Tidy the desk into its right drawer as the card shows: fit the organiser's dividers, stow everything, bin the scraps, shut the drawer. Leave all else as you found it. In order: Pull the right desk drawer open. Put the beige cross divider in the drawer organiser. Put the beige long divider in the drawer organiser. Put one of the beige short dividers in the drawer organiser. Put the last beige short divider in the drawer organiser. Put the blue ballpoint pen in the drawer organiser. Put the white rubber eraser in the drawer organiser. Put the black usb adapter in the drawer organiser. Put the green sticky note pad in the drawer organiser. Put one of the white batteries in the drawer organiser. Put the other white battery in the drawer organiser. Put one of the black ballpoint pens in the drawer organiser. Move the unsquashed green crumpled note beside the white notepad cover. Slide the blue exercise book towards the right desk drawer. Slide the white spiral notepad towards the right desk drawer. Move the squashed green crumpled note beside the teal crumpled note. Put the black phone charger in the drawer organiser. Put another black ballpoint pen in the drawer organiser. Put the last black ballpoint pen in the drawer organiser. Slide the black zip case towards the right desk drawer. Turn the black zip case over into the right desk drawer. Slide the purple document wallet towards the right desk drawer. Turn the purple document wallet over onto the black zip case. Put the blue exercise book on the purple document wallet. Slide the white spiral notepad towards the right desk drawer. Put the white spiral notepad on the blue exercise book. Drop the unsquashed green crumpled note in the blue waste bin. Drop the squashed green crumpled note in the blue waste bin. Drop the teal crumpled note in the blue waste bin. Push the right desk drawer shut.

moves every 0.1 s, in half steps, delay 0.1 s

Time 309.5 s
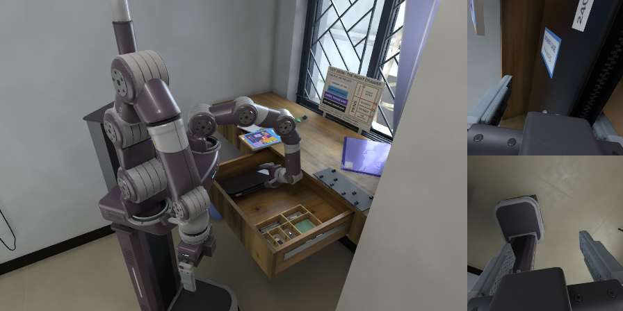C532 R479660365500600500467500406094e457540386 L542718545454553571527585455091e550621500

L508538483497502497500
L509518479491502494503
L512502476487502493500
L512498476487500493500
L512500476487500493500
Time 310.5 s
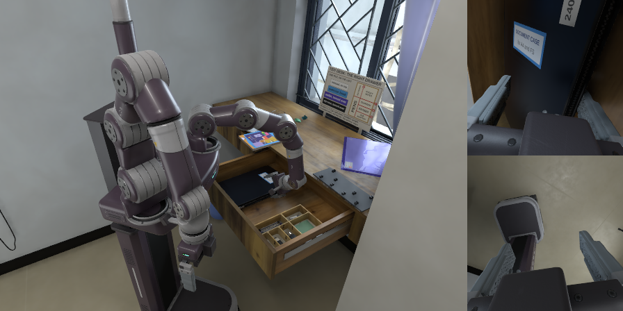C532 R479660365500600500467500406094e457540386 L548727534459567562533574442094e550623495

L512500474
L514500473497498497500
L511500480
hold
hold
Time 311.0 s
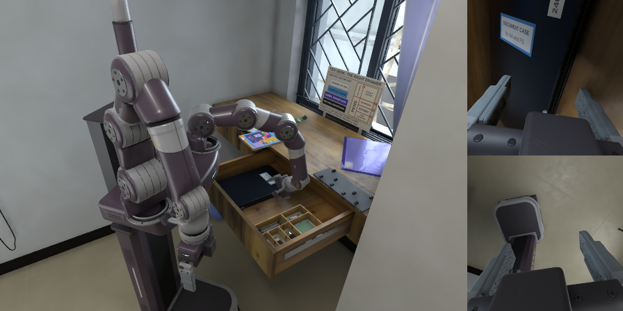C532 R479660365500600500467500406094e457540386 L552728527461572558536570438094e551621492

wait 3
L498498500
hold
L496498499
hold
L498498500
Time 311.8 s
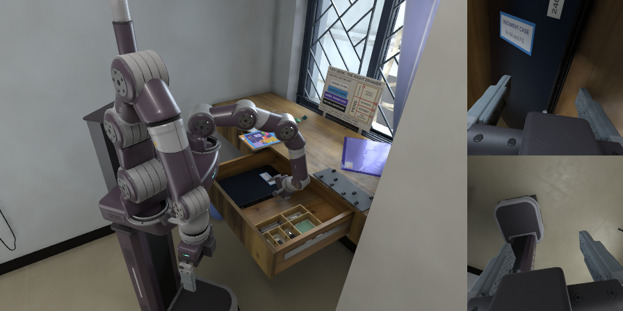C532 R479660365500600500467500406094e457540386 L552728527461572558536570438094e551621492

hold
L501480494
L505454489
L507422485
L505396487
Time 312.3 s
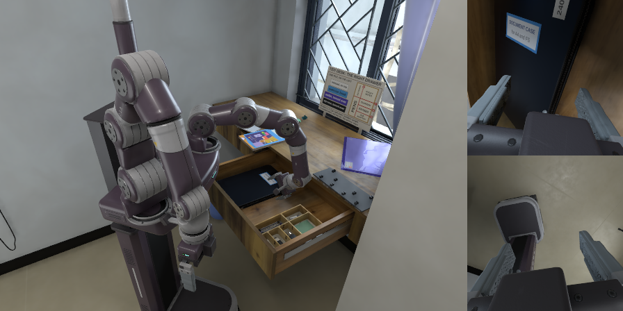C532 R479660365500600500467500406094e457540386 L553721526462572558536569438094e551617491

L507382489
L508374494502500500500
L524380528512502491500
L551388573526504475500
L575402612538508459500
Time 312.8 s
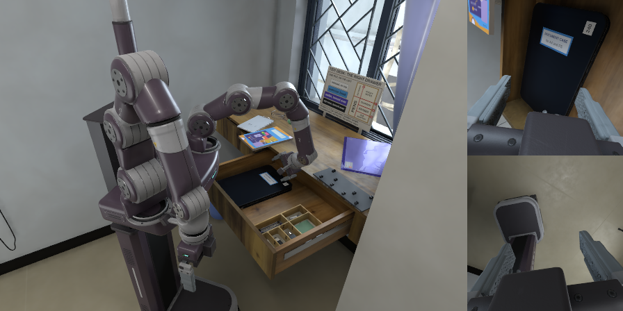C532 R479660365500600500467500406094e457540386 L557691528467571562540570441094e548590490

L591410634544512451500
L601408640546518443500
L603402632542524440500
L612396622533532436500
L622394612526542432500
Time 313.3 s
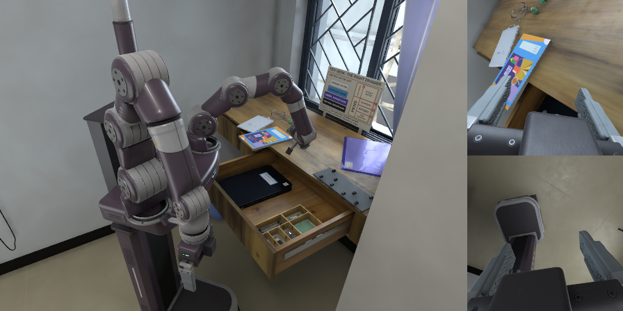C532 R479660365500600500467500406094e457540386 L583667562508550586566563458094e542580502

L616412594510554439500
L606432575492566447500
L566480554470564469500
L495554530446548504500
L427604516429522531500
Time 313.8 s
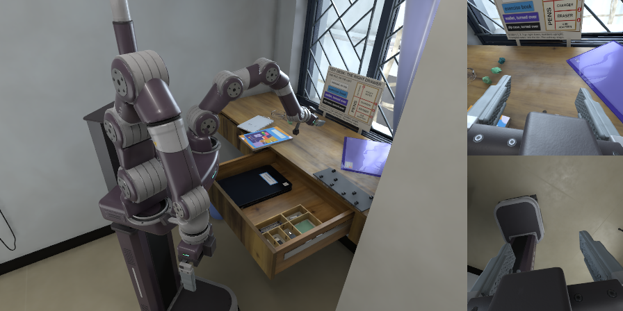C532 R479660365500600500467500406094e457540386 L607653583564541565559529424094e533576521

L374614514423486540500
Re500500502 L372590512434468538500e479490548
L407554501455474527500
L437530496471484518500
L448522494480486514500
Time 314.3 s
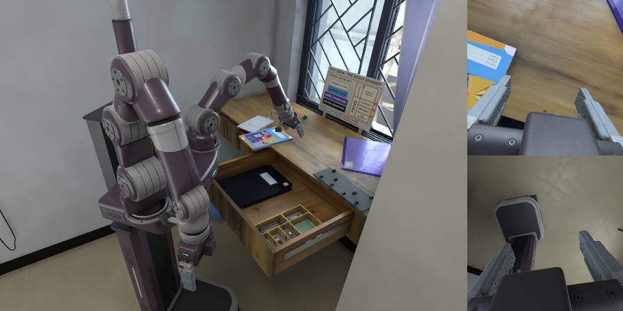C532 R479660365500600500467500406094e457540386 L583675585541584536563502423094e525574534

L449518497484486515500
L452518495484488515500
L452516495484488515500
L454514496483488512500
L433518489477486519500
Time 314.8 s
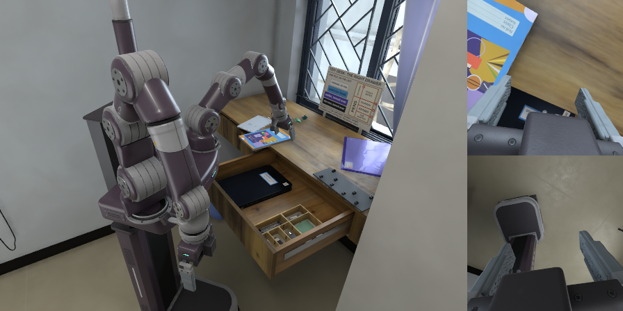C532 R479660365500600500467500406094e457540386 L570681584527593526572499430094e523574538

L378528470459480538500
L359526462453480545500
L412512474469488528500
hold
hold
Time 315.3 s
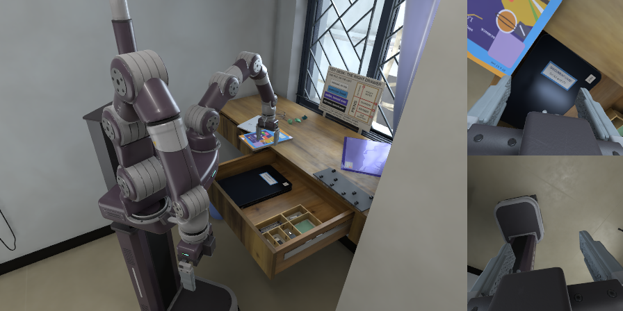C532 R479660365500600500467500406094e457540386 L546686578501600500581500441094e518575544

hold
hold
hold
B498504497
B494513491
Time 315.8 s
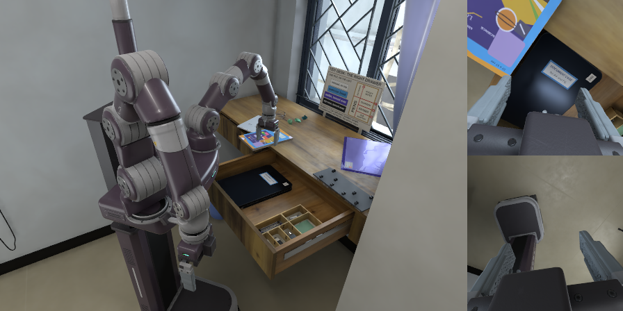C532 R479660365500600500467500406094e457540386 L547686578500600500581500441094e518576544

B489524483
B485534476
B481543470
B477550465
B475556460
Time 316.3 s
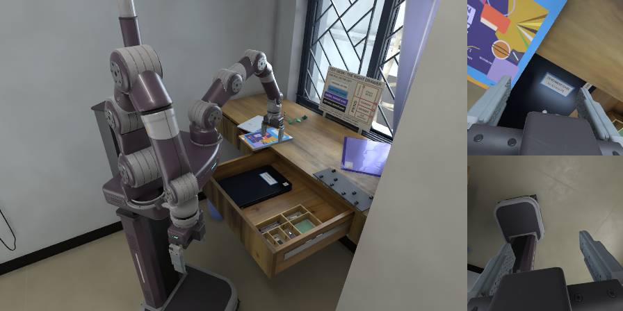C532 R471660380500600500459500409094e452540400 L555686587500600500576500434094e524576554

L498498500 B474561457
B474561457
B473561457
B474558459
B476554462
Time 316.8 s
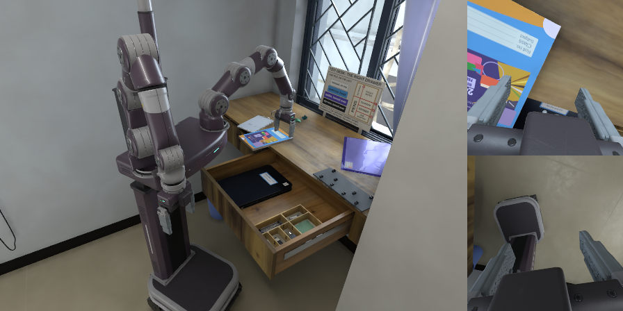C532 R459660412500600500445500416094e443540434 L574686603500600500564500423094e537575574

B480547467
B483539473
B487529479
B491518487
B496508494
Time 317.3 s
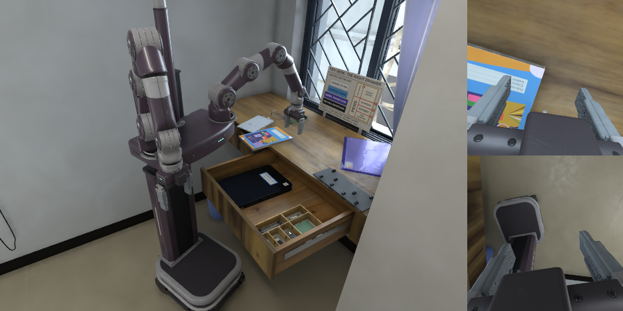C532 R454660434500600499437500422094e440540459 L589686612500600500556500417094e550575588

B500508494
B502516487
B503528478
B504540470
B505549463
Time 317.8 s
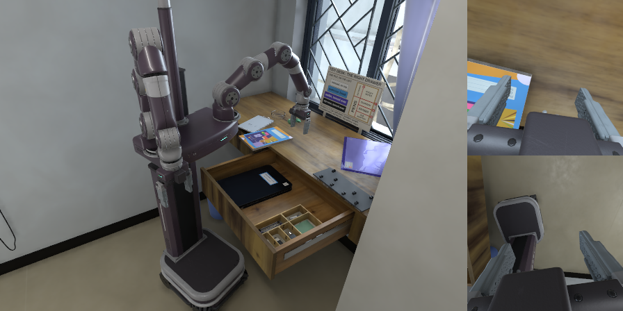C532 R454660439500600500433500426094e442540466 L598685610500600500552500414094e558575590

B506556457
B507560453
B508561452
B507559454
B507557456
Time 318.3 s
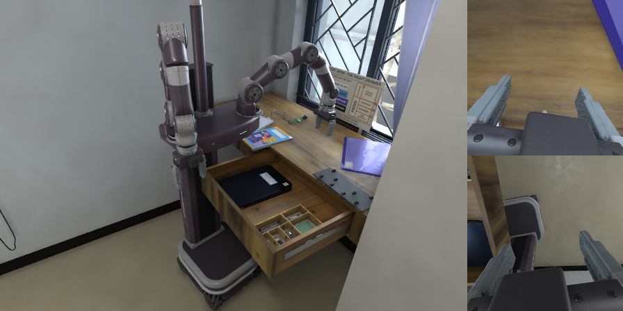C532 R464660461500600500422500438094e454540487 L634686606500600500537500407094e588575592

B506550462
B504542468
B503532475
B502519485
hold
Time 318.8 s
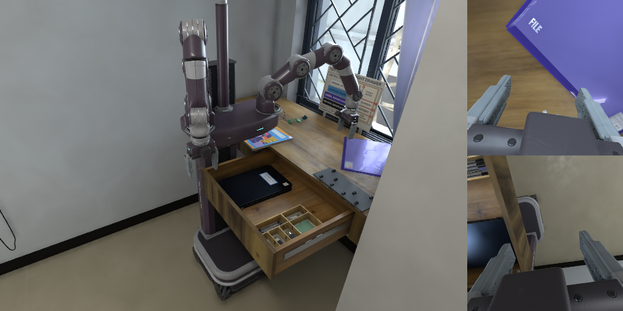C532 R473660475500600500415499447094e467540503 L659687599500600500526500403094e613575589

hold
hold
hold
hold
hold
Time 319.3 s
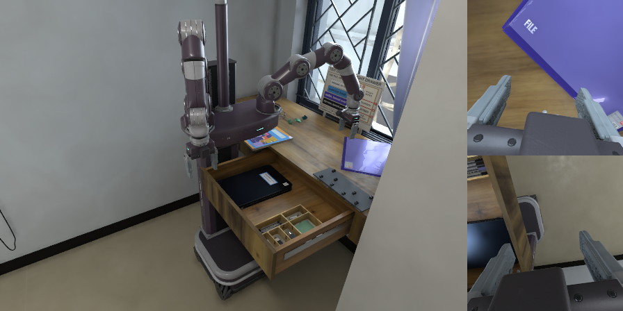C532 R472660475500600500415500448094e469540505 L659686598500600500525500403094e616575589

hold
hold
L506496499
L558498497500502500500
L604500495500504500500
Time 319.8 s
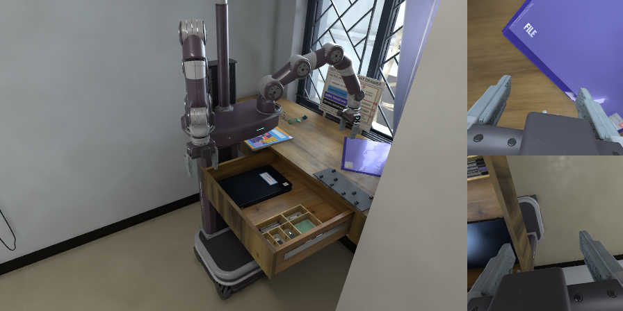C532 R472660475500600500415500448094e469540505 L661686598500600500525500403094e616576589

L581500496
L531500497
hold
hold
hold
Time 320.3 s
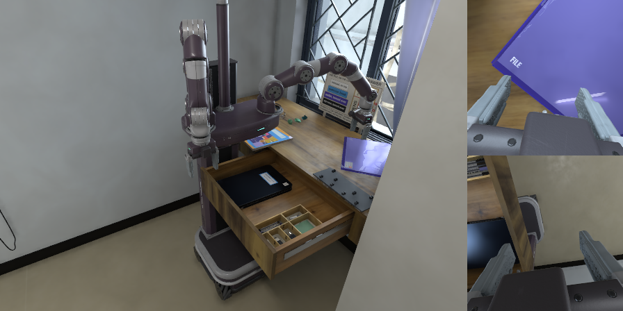C532 R473660475500600500415500448094e469540505 L675686597500600500524500403094e621586588

hold
L502528502
L502556502
L500564500
L498554500
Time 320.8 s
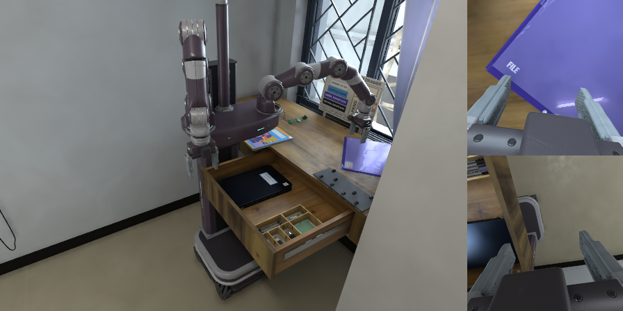C532 R473660475500600500415500448094e469540505 L675694598499600500524500403094e622591588

L498540500
L498524500
L498508500
hold
hold
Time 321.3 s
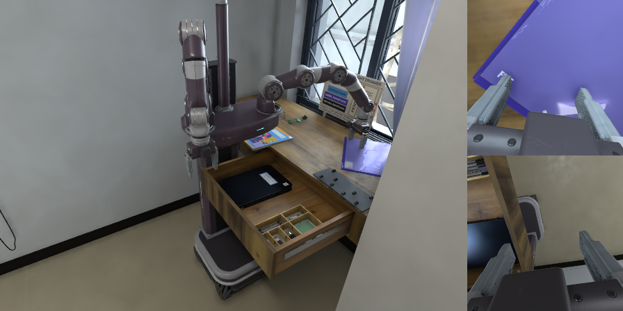C532 R472660475500600500415500448094e469540505 L675701597500600500524500403094e624598589

L490504508500504500500
L480506518500512500500
L464506531500520500500
L454506539500528502500
L449506546500532502500
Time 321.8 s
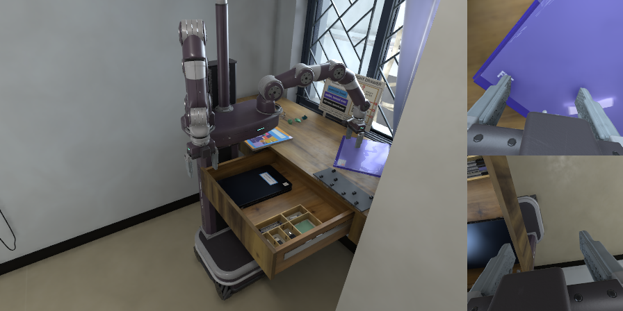C532 R472660475500600500415500448094e469540505 L671701602501600500513500401094e623595591

L448506548500532502500
L446506549500532502500
L449506546500532502500
L465506529500520500500
hold
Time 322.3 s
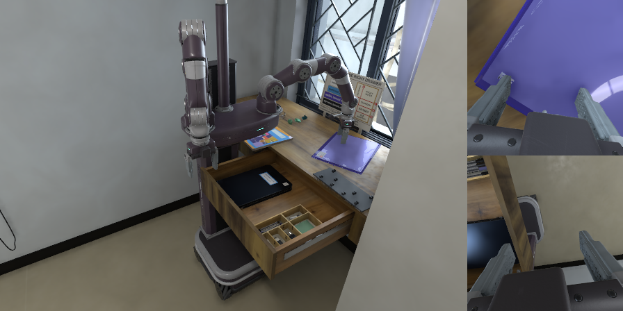C532 R472660475500600500415500448094e469540505 L659701614501600500484500401094e619590599

L493506503500502502500
hold
hold
L486506507500504500500
L474506517500510500500
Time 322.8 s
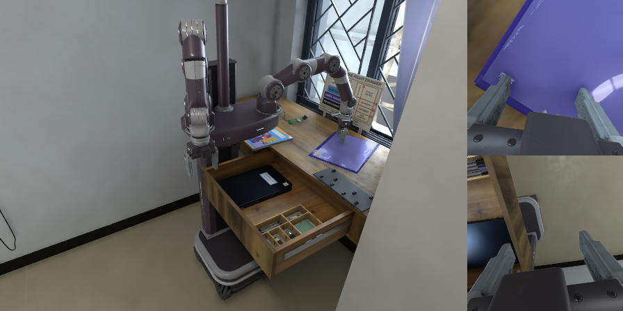C532 R472660475500600500415500448094e469540505 L659701614501600500483500401094e618589600

L461506526500516502500
L453506534500518502500
L446506539500522502500
L442506540500524502500
L438506529500526500500
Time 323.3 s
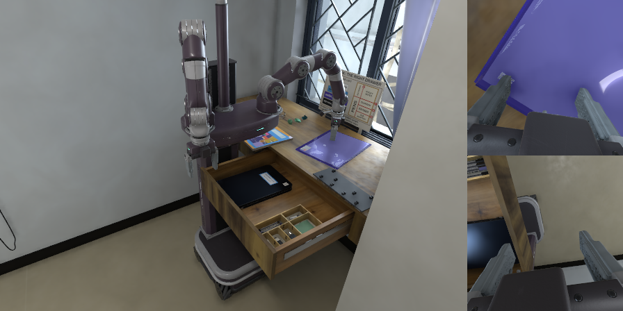C532 R472660475500600500415500448094e469540505 L648701622501600500467500406094e615586606

L436506510500526500500
L436506483500526502500
L439506463500526502500
L441506452500526502500
L442506450500526502500
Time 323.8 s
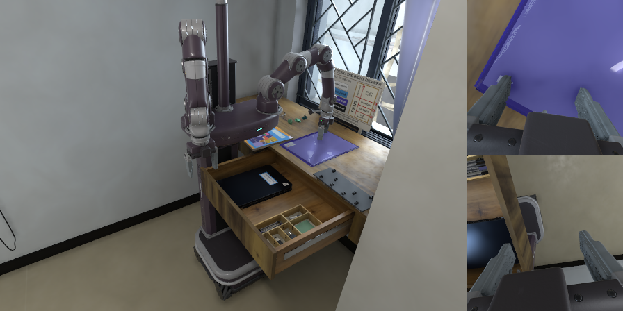C532 R472660475500600500415500448094e469540505 L634701621501600500446501416093e610580609

L440506449500526502500
L442506450500524500500
L442506450500524500500
Re500500502 L441506452500522502500e507494485
Re499500504 L444506450500520500500e512498484
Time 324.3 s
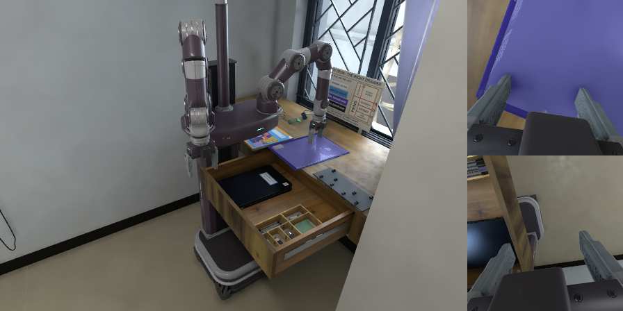C532 R472660475500600500415500448094e469540505 L620701609501600500429501430094e608576604

L442506450500518500500
L441506452500516502500
L445506455500514500500
L462506469500510500500
hold
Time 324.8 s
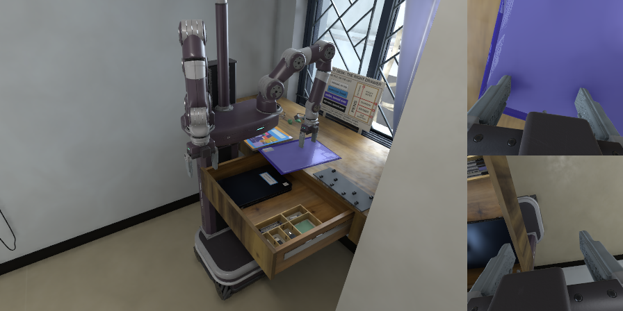C532 R472660475500600500415500448094e469540505 L606701597501600500419501441094e609575598

hold
hold
L492506490500502500500
L486506480500504500500
L482506473500506500500
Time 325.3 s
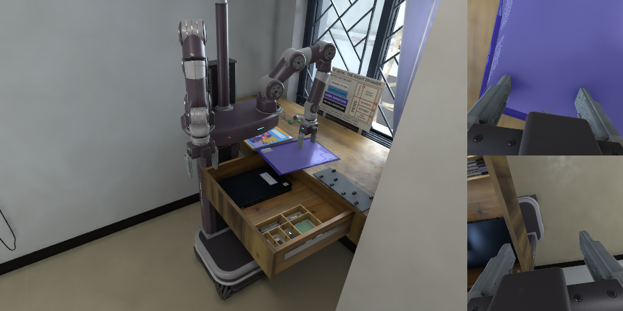C532 R472660475500600500415500448094e469540505 L605702595501600500419501442094e609575597

L478506468500506502500
L476506462500506502500
L476506462500506500500
L483506476
hold
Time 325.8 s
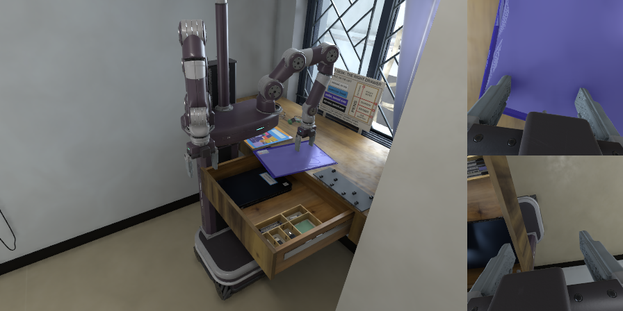C532 R472660475500600500415500448094e469540505 L600702587501600500416501446093e611576590

hold
hold
L498468500
L504434501500494498500
L525424508503470488500
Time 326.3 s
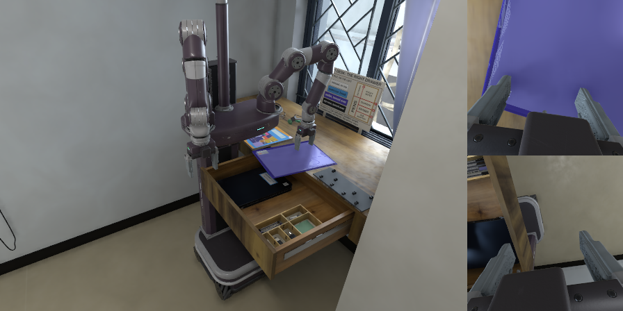C532 R473660475500600500415500448094e469541505 L600697587501600500416501446094e610573589

L549436517505442477500
L568450528505422468500
L577460538504414464460
L580464547505410460460
L576464552504410456460
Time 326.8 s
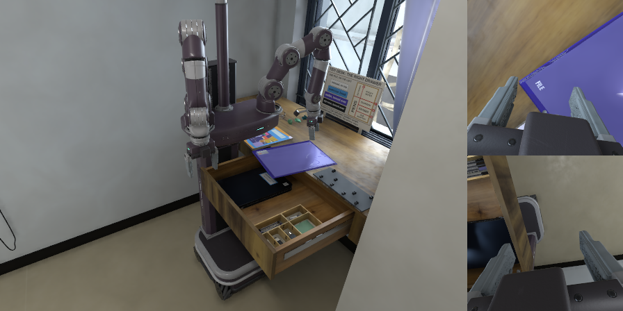C532 R472660475500600500415500448094e469540505 L616683594523597511465519408060e600558586

L571462559504412454500
L567460565502414453500
L560460569503416451500
L555460572504414448500
L545460572504416446500
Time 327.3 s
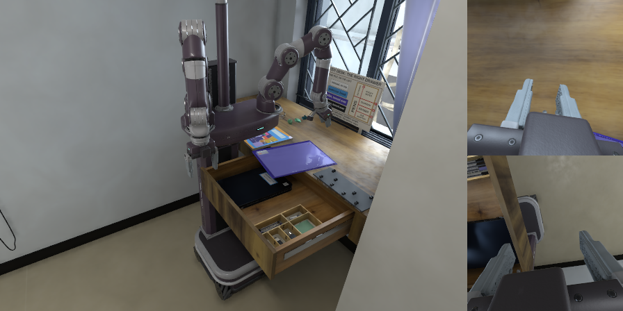C532 R472660475500600500415500448094e469540505 L633673610541582540549516415036e598557585

L537460570505418444500
L529462570505422442500
L521464568506422438500
L510470562506422436500
L504474556508424436500
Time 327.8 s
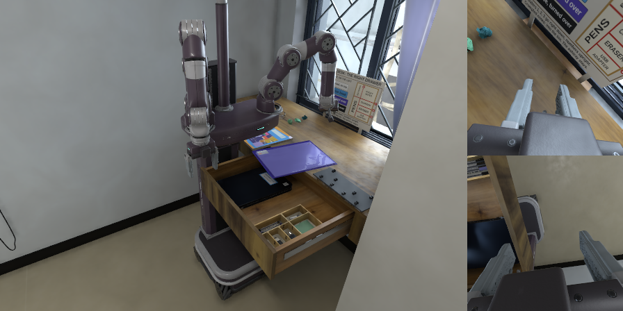C532 R472660475500600500415500448094e469540505 L642663629537558572593476471036e603562584

L495480550509426434500
L486486544511426433500
L478494534513428433500
L472502522516428432500
L467514511519430433500
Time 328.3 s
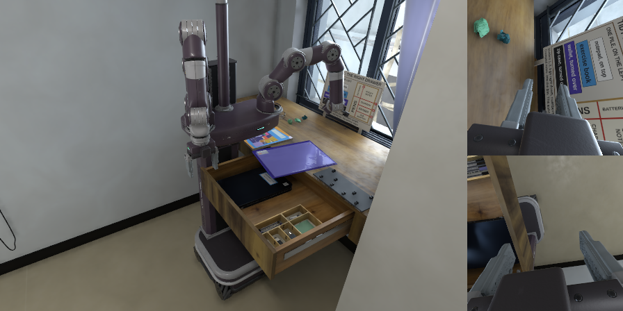C532 R472660475500600500415500448094e469540505 L640660640509537593563426524036e610573583

L463524502521430433500
L459534491521430435500
L459538482522436439500
L471528485515458462500
L487510493505484487500
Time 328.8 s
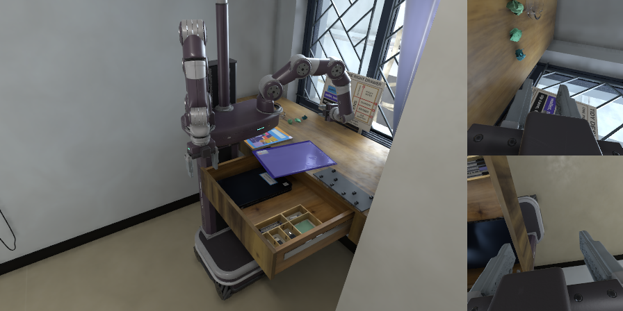C532 R473660475500600500415500448094e469540505 L630668639469526591494403525036e618590582

L496498499500498498500
hold
hold
B500494502
B500483505
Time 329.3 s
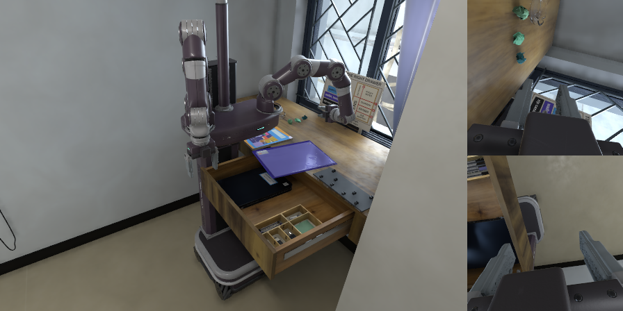C532 R472660475500600500415500448094e469540505 L630669639467526591491403524036e619592582

B500471509
B500459513
L489494495 B501450516
B501443518
L500500500 B501437519
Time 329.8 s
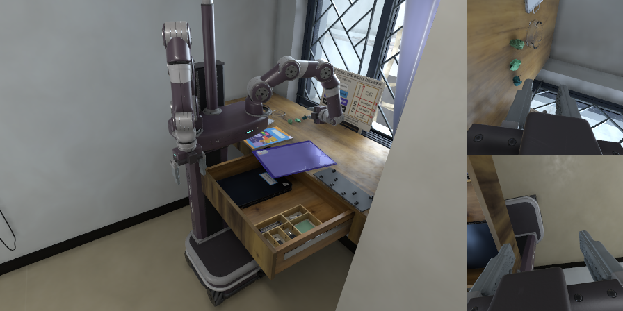C532 R459660463500600500417500444094e456541495 L609668634463526589490403524036e604592578

B501435520
B501434520
B501436520
B501440519
B501447517
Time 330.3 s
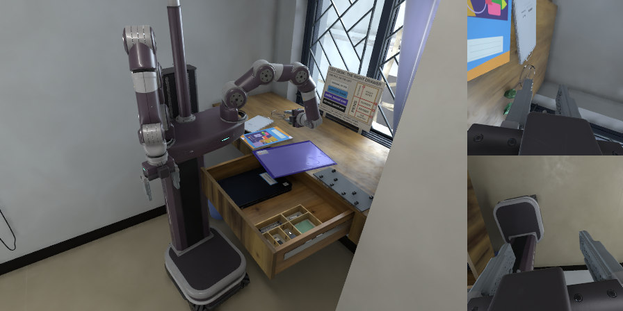C532 R438660442500600500421500438094e433540473 L575668623456526586488403523036e574592567

B500454514
B500465511
B500476508
B500489503
B504495499
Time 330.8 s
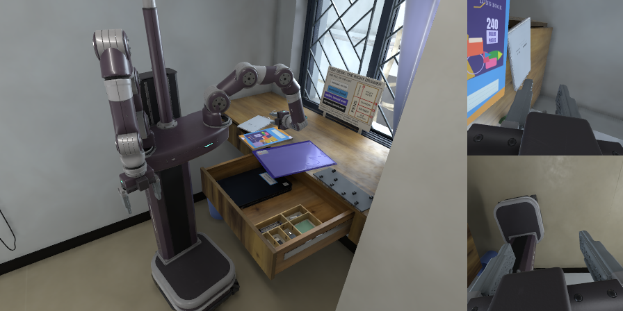C532 R427660429500600500424500435094e419540459 L556668615453526584487403522036e555592559

B512494495
B523488492
B533482488
B542476484
B548471481
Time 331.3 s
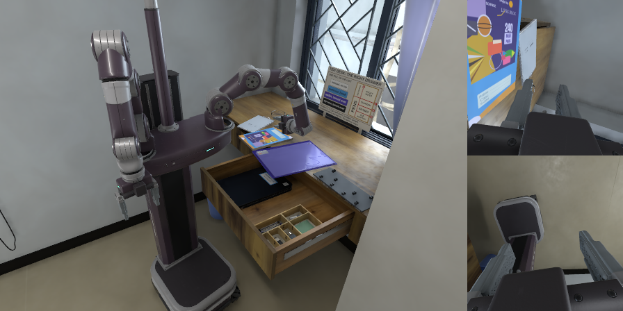C532 R427660418500600499422500437094e419541449 L561669601455526585488403523036e558592546

B553469480
B556467479
B558466478
B557467478
B555468479
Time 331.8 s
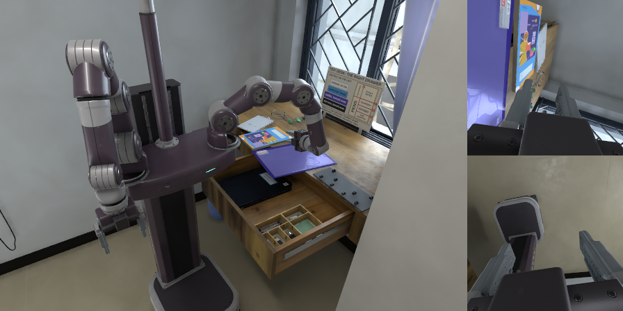C532 R424660386500600500418500443094e419540419 L572669558462526589490403524036e564592505

B550470481
B544474483
B536480486
B526486490
B516491494
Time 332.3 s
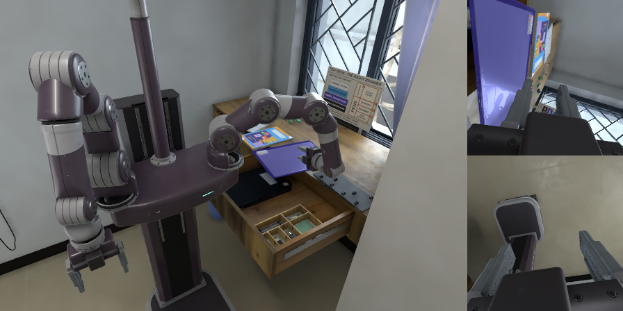C532 R420660359500600500414500448094e417540392 L579668522468526591491403524036e567592469

hold
hold
hold
hold
hold
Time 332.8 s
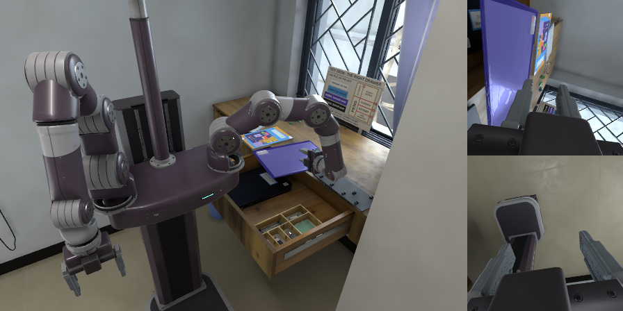C532 R420660358500600500414500449094e416540388 L579669519468526591491403525036e568592463

hold
hold
hold
L522550511
L545604520
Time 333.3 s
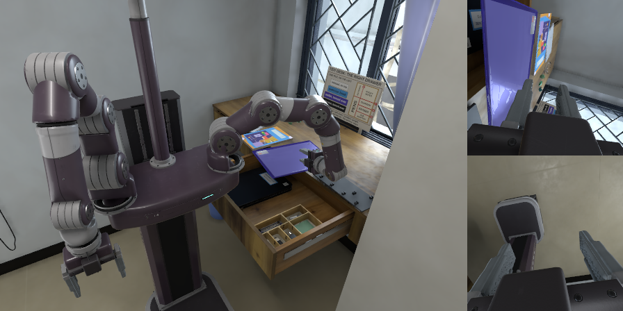C532 R420660357500600500414500449094e416540388 L580669519468526591491403524036e568592463

L537636527
L517630524
L503584515
L497528505
hold
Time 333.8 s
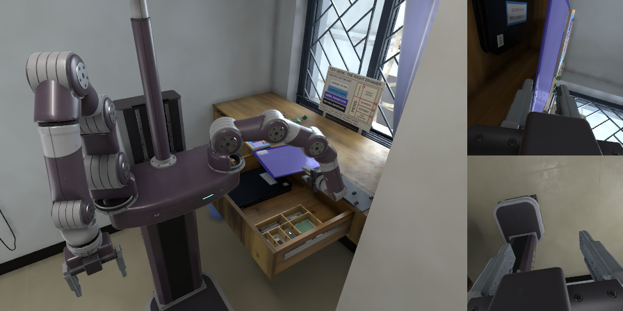C532 R420660358500600500414500449094e416540388 L586697524467525591492403524036e571623466

hold
hold
hold
L500500500
hold
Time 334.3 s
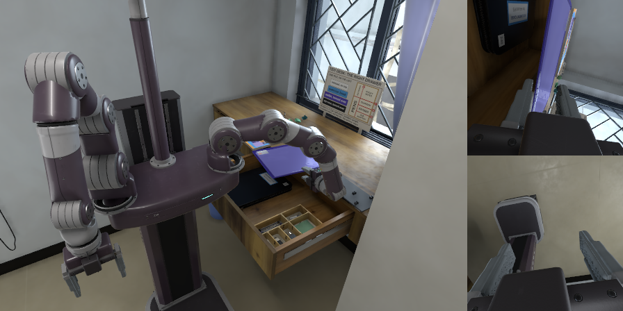C532 R420660358500600500414500449094e416540388 L586697524468526591491403524036e571623466

L498498498
hold
hold
hold
L487508520
L479518538
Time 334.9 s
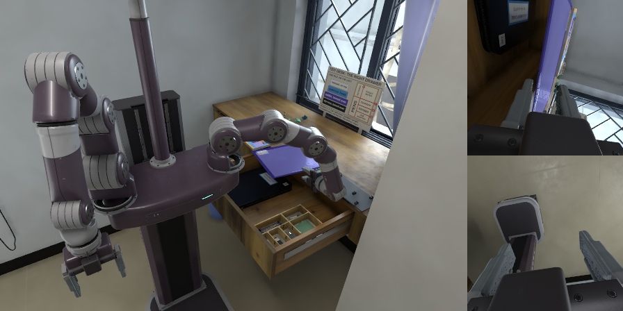C532 R420660358500600500414500449094e416540388 L586697524468526591491403524036e571623466

L475520546
L478516542
L481512539
L484506535500500500487
L491486523
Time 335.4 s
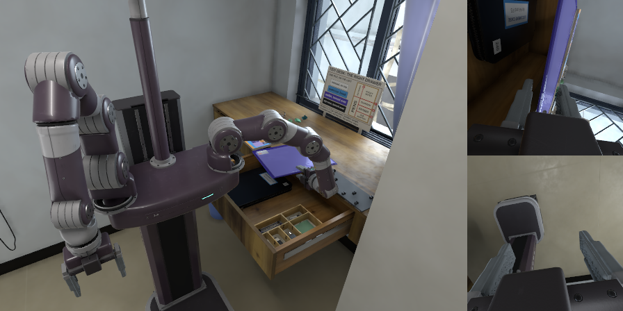C532 R420660358500600500414500449094e416540388 L581702535468526591491403524036e569627474

L496468509500500500482
L498460502
L498462502500500500494
L497462503
L497462503500500500488
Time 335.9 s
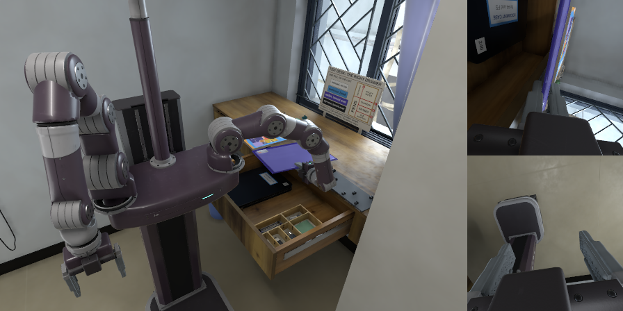C532 R420660358500600500414500449094e416540388 L580696538468526591492403524012e568620476

L495466505
L497470505
L497480503
hold
hold
